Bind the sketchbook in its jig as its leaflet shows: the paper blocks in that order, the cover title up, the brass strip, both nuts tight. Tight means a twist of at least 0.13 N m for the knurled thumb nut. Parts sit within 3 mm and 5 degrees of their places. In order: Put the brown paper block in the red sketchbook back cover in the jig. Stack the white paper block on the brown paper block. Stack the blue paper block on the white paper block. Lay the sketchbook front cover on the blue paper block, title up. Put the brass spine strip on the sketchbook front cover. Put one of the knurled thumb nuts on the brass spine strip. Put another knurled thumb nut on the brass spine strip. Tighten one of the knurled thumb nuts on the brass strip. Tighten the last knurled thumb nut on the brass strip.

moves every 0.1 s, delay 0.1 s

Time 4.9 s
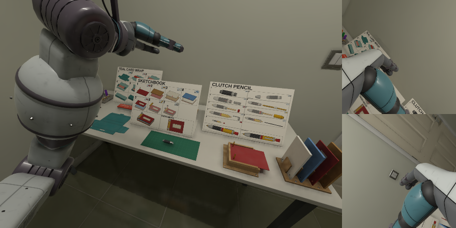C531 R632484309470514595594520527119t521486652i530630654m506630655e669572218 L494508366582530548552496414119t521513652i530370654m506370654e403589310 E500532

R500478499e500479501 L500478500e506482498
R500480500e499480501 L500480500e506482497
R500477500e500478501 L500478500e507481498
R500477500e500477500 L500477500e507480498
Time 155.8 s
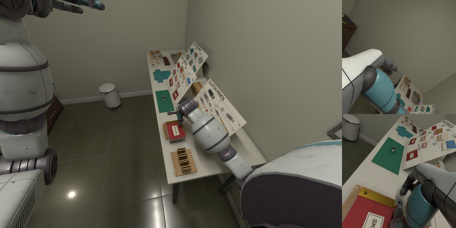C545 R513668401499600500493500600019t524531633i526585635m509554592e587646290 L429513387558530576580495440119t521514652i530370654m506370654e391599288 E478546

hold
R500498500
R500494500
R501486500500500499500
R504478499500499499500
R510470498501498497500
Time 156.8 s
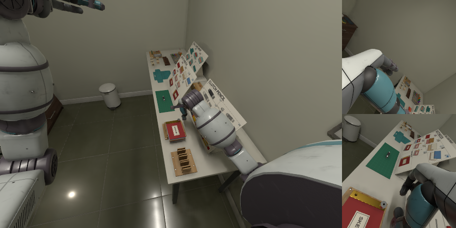C545 R519652399504600502489498599018t524531633i526585635m509555593e593642295 L429513387558530575580495440119t521514652i530370654m506370654e392599288 E478546

R533460494502496496500
R537462494504499499500
R541465495505501501500
R545469495505502503500
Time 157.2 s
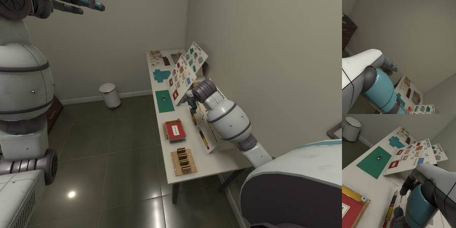C545 R532635398509599507484494598018t524531633i526585635m509555593e605635297 L429513388558530575580495440119t521514652i530370654m506370654e391600288 E478546

R547471495506502504500
R547471495507503505500
R547472495507503505500
R546472496507503504500
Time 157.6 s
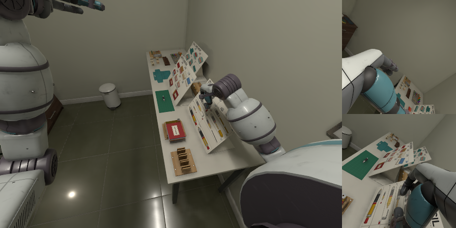C545 R550623396504599516487485598018t524531633i526585635m509555593e617632288 L429513388558530575580495440119t521514652i530370654m506370654e391600288 E478546

R547474497508503503500
R548477497509503500500
R550482498512502497500
R549488499514502494500
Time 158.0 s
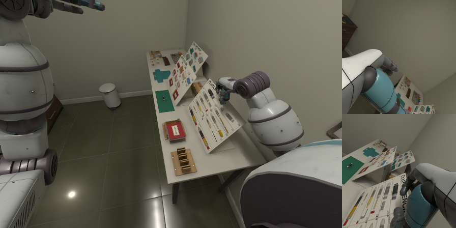C545 R569612396500596527492473596018t524531633i526585635m509555593e625630277 L429513388558530575580495440119t521514652i530370654m506370654e391600288 E478546

R549497499515502493500
R547507500514502493500
R546520501514502495500
R542530501513502497500
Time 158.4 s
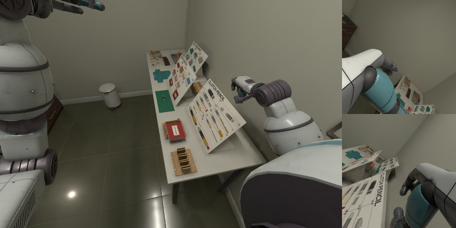C545 R589609396507589545491456589018t524531633i526585635m509555593e629631260 L429513388558530575580495440119t521514652i530370654m506370654e391600288 E478546

R536537497510502499500
R528541491507502500500
R519545485504500502500
R513547479501499504500
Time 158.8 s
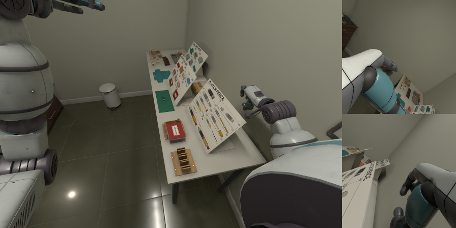C545 R604621396510582556492444583018t524531633i526585635m509555593e624636241 L429513388558530575580495440119t521514652i530370654m506370654e391600288 E478546

R509547476499498506500
R506546478499498506500
R505546484499498506500
R503543494501498505500
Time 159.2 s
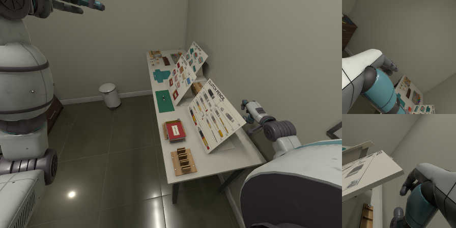C545 R608640387503582557494444582018t524531633i526585635m509555593e622636225 L429513388558530575580495440119t521514652i530370654m506370654e391600288 E478546

R502541505502497504500
R500539514504497503500
R500537519504497502500
R498535521504497502500
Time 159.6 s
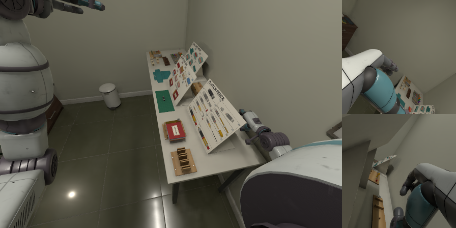C545 R608659389496580560495440580018t524531633i526585635m509555593e624634224 L429513388558530576580495440119t521514652i530370654m506370654e391600288 E478546

R498530523502497502500
R497524526499498501500
R496515530495499500500
R494509533491499499500
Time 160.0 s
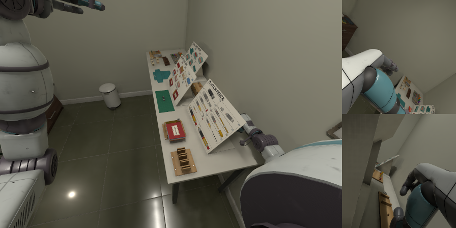C545 R607669398492579561493439579018t524531633i526585635m509555593e626633232 L429513388558530576580495440119t521514652i530370654m506370654e391599288 E478546

R494504535488500499500
R493502536487500499500
R494501536487500499500
R494501535487500499500
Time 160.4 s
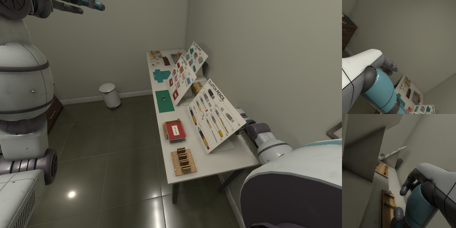C545 R605672411493587549492451587018t524531633i526585635m509555593e627634249 L429513388558531576580495440119t521514652i530370654m506370654e391599288 E478546

R494501533488500499500
R495501528490500499500e496496540
R496501520493500499500e495497530
R497501511495501499500e497498518
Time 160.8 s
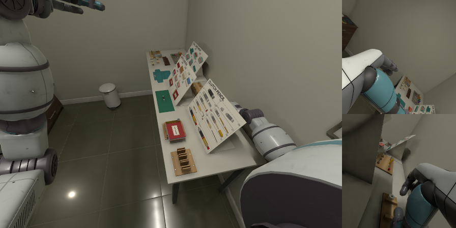C545 R602674424494594533491467594018t524531633i526585635m509555593e627631270 L429513387558531576580495440119t521514652i530370654m506370654e391600288 E478546

R499497506e500498508
Re500500502
hold
hold
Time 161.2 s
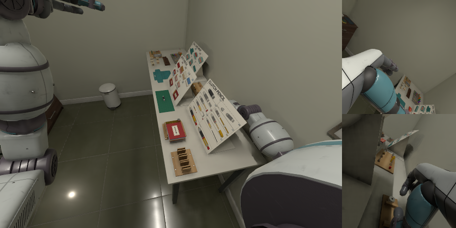C545 R602673426495595530492470595018t524531633i526585635m509555593e627630273 L429513387558531575580495440119t521514652i530370654m506370654e391599288 E478546

hold
hold
R500501500
hold
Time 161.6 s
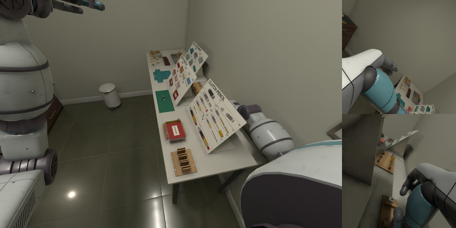C545 R602673426495595530492470595018t524531633i526585635m509555593e627630273 L429513387558530575580495440119t521514652i530370654m506370654e391599288 E478546

hold
hold
R499501502499499500500
R498503505496498499500
